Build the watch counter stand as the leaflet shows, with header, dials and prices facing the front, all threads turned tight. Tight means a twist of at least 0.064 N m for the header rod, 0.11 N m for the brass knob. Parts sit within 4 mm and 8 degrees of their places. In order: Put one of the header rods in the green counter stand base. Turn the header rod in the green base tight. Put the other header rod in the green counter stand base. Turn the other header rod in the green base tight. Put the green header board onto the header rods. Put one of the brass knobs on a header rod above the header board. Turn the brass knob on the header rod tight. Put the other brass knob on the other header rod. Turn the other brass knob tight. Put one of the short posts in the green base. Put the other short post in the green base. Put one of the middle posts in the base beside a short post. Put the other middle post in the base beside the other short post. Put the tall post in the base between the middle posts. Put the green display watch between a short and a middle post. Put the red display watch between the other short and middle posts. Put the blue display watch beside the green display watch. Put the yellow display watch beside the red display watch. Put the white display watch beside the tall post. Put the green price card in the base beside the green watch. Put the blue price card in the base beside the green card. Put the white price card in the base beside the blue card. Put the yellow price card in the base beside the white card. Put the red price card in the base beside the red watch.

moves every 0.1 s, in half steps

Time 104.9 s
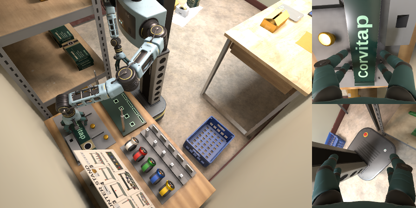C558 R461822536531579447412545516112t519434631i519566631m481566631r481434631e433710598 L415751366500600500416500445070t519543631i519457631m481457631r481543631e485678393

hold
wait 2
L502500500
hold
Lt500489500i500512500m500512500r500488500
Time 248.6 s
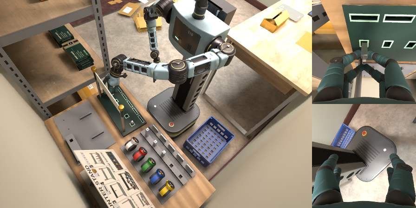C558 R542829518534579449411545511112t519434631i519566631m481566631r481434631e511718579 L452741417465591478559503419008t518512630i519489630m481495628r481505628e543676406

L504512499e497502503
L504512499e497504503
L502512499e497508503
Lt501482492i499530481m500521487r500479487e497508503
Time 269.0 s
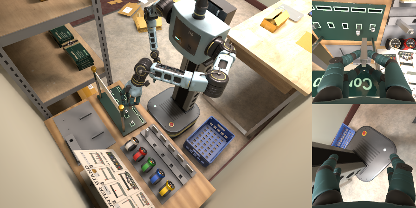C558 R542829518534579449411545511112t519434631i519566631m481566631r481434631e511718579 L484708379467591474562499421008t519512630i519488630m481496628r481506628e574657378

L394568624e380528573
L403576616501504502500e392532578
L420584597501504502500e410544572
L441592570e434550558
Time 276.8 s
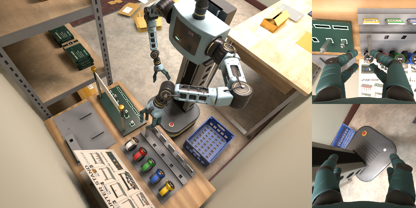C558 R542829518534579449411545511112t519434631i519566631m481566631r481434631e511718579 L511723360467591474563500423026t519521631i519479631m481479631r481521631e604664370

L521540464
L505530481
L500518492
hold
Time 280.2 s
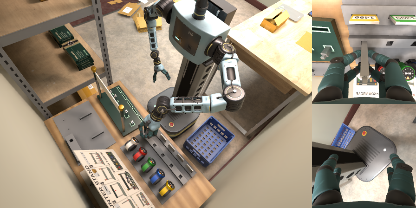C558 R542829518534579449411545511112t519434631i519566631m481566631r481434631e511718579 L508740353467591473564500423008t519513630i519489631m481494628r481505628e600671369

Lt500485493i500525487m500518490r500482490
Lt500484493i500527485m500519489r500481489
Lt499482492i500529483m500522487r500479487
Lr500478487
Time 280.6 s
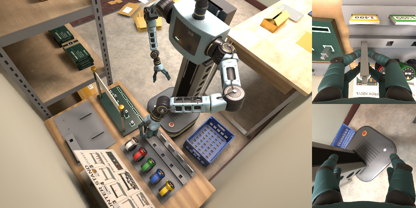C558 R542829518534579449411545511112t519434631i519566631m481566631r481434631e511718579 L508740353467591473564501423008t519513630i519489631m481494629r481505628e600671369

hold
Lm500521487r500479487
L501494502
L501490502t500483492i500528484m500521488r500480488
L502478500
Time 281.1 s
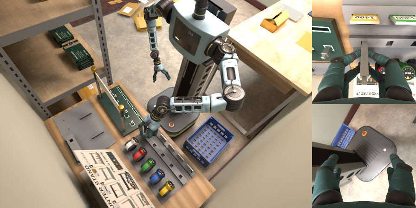C558 R542829518534579449411545511112t519434631i519566631m481566631r481434631e511718579 L508739353467591473564501423008t518513630i519489631m481494629r481504628e600671369

L502464500
L500452508e504478501
L497446520
L491444545498502500500
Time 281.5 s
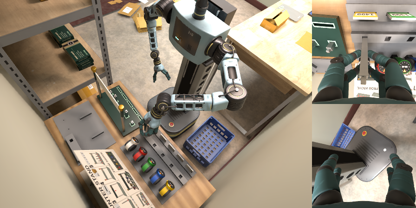C558 R542829518534579449411545511112t519434631i519566631m481566631r481434631e511718579 L508734353467591473564501423008t518513630i519489631m481494629r481504628e601668369

L483444574
L472448604500504500500
L462454625500504500500e446474509
L446470631500504498500e424474514
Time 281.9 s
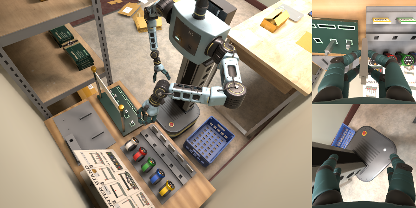C558 R542829518534579449411545511112t519434631i519566631m481566631r481434631e511718579 L504725367467590473563500422008t518513630i519489631m481494629r481504628e597665370

L426486622500504498500e404480521
L401508605500506500500e381496532
L379526585e367510545
L373538569502506500500e366522555
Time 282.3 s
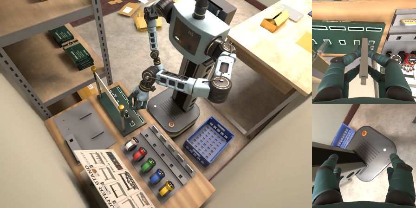C558 R542829518534579449411545511112t519434631i519566631m481566631r481434631e511717579 L492724383467591474561499421008t518513630i519489631m481494629r481504628e579663374

L379544556e380528560
L401544541
L429538527500502502500t500484493i499527484m500520488r500481488
L457530516
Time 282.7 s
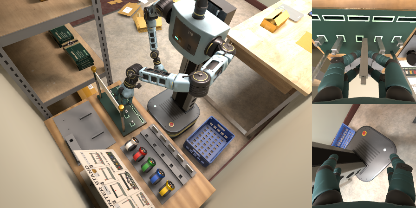C558 R542829518534579449411545511112t519434631i519566631m481566631r481434631e511718579 L473731392467591475560500420008t518513630i519489631m481494629r481504628e562667383

L480520507i499527484
L494512500500502502500i499527484
L500506498i499528484
Li499528484
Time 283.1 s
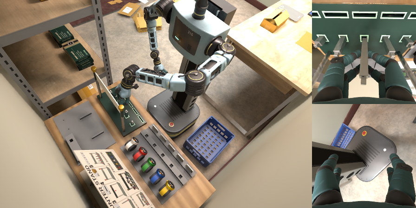C558 R542829518534579449411545511112t519434631i519566631m481566631r481434631e511718579 L469734394466591475559500419008t518513630i519489631m481494629r481504628e560669385

Li499528484
Li499528484
Li499528484
Li499528484
Li498528484
L504498499i498528484
Li498528484
L504498499i498528484
Li498528484
Li498528484
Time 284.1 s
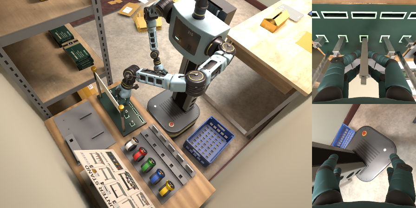C558 R542829518534579449411545511112t519434631i519566631m481566631r481434631e511718579 L470734394466591475559500419008t518513630i519489631m481494629r481504628e560669385

Li498528484
Li498528484
Li498528484
Li498528484
Lt501484493i498528484
L502500500501500502500i498528484
L502500500503500503500i498528484
L502502500i498528484
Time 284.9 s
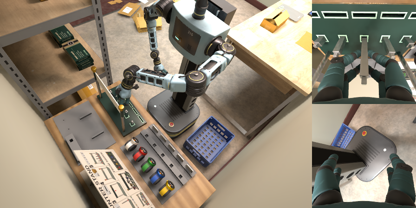C558 R542829518534579449411545511112t519434631i519566631m481566631r481434631e511718579 L469735394466591476559501419008t519513630i519489631m481494629r481504628e560669385

L502504500i498528484
L502508500502500500500i498528484
L502512500i498528484
L504514501i498528484
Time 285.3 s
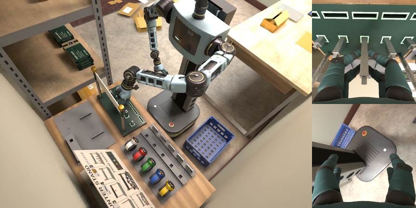C558 R542829518534579449411545511112t519434631i519566631m481566631r481434631e511718579 L469736394465591477559502419008t519513630i519489631m481494629r481504628e560670385

L504512501i498528484
Li498528484
Li498528484
Li498528484
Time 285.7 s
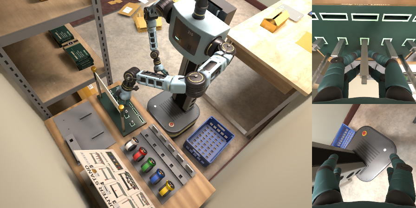C558 R542829518534579449411545511112t519434631i519566631m481566631r481434631e511718579 L469738394465591477559502419008t519513630i519489631m481494629r481504628e560671385

Li498528484
Li498528484
Li498528484
L502502499i498528484
L502506499i498528484
L504510499t500492497i499515494m500510495r500490495
L504510501t499500500i500501500m500501500r500501500
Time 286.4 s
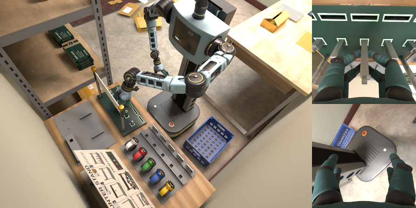C558 R542829518534579449411545511112t519434631i519566631m481566631r481434631e511718579 L469738394465591477559502419008t519513630i519489631m481494629r481505629e560671385

L504508501t500502500i500498500m500498500r500502500
Lt500504500i500496500m500496500r500504500
L502492500t500508500i500492499m500490500r500510500
L502474500t500508500i500492499m500489501r500511501
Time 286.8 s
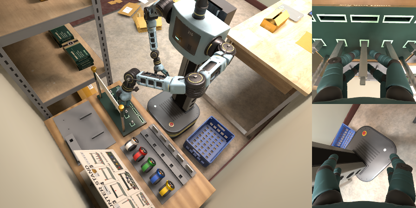C558 R542829518534579449411545511112t519434631i519566631m481566631r481434631e511718579 L470739394465591477559502419021t519520631i519483631m481487629r481512629e560672385

L502438500t500503501i500495500r500510502
L502398499m500494501e511450497
L505366497500500502500r500504501e513438497
L507348496m500498501e515432500
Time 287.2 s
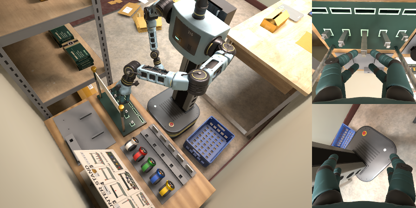C558 R542829518534579449411545511112t519434631i519566631m481566631r481434631e511718579 L469726394465591477559502419026t519521631i519479631m481480630r481519631e562666384

L517360484497500503500t499507500i500493500m500492501r500509501e527442492
L530388464495500505500e542454482
L551436437491498510500e565474465
L573484409488498514500r500503500e591496449
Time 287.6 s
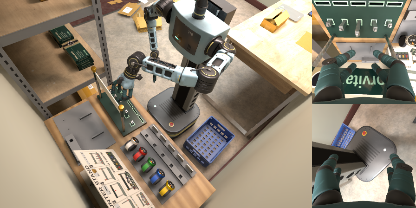C558 R542829518534579449411545511112t519434631i519566631m481566631r481434631e511718579 L474707387461588474559502419039t518528631i519473631m481473631r481527632e568657381

L589522386485496517500e612518442
L599546377483496518500e628530444
L603556371483496518500e634536453
L605560372483496518500e633538465
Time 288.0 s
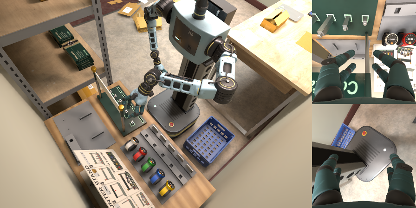C558 R542829518534579449411545511112t519434631i519566631m481566631r481434631e511718579 L489713367453581465560501420040t518528631i519472631m481473631r481528631e587661372

L605560372483496518500
L605562372482496520500
L605562370482496520500
L603562369482496520500
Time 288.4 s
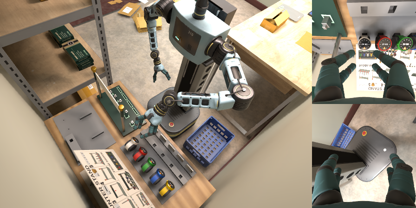C558 R542829518534579449411545511112t519434631i519566631m481566631r481434631e511718579 L505723346445572457562501421040t518528631i519472631m481473631r481528631e608668369

L603560371482496520500
L599558377483496518500
L587550394483496516500
L568538418486496513500
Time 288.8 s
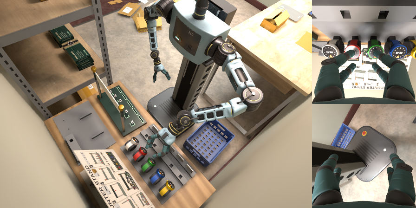C558 R542829517534579449411545511112t519434631i519566631m481566631r481434631e511718579 L519732326439562450563500423040t518528631i519472631m481473631r481528631e622674372

L544524447
L525512473
hold
hold
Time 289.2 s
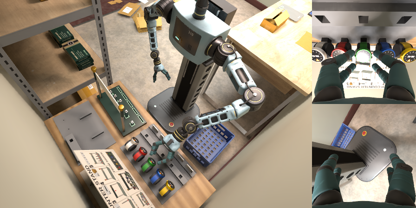C558 R542829518534579449411545511112t519434631i519566631m481566631r481434631e511718579 L524734321438559448564500423040t518528631i519472631m481473631r481528631e626676373

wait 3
L500498502
L497496503
L497496503500500502500
hold
hold
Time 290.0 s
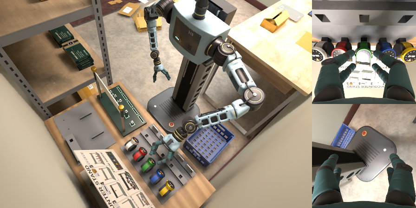C558 R542829518534579449411545511112t519434631i519566631m481566631r481434631e511718579 L523734321438559448564500423040t518528631i519472631m481473631r481528631e626676373

hold
hold
L498502500
L493508494
L485516488
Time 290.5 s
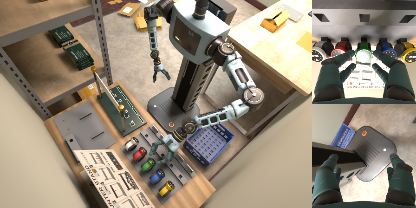C558 R542829518534579449411545511112t519434631i519566631m481566631r481434631e511718579 L522735321438559448564500423040t518528631i519472631m481473631r481528631e625676372

L478520482e464498489
L477520484e462498488
L481514487t500494500i500505500m500506500r500494500e469496492
L490508491e481500495
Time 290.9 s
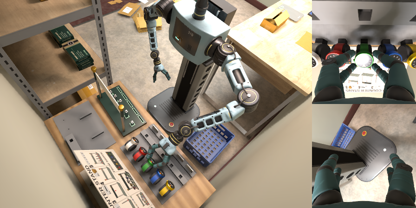C558 R542829517534579449411545511112t519434631i519566631m481566631r481434631e511718579 L519738318438559448564500423035t518525631i519474631m481475631r481526632e620676371

L495504497t500494500i500505500m500506500r500494500e488500497
Lt500494500i500505500m500501500r500499500e494502499
Li500505500
Lt500493497i500510497m500512496r500488496
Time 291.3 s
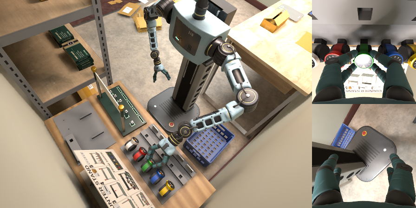C558 R542829518534579449411545511112t519434631i519566631m481566631r481434631e510718579 L519739318438559448564500423025t518520632i519479631m481475632r481524632e619676371

Lt500487494i500519492m500524491r500476491
Lt500483492i500525488m500531487r500470487
Lt500490496i500517493m500523492r500479492
L502490500t500487495i500521491m500527489r500474490
L502474500t500490497i500517494m500523492r500478492
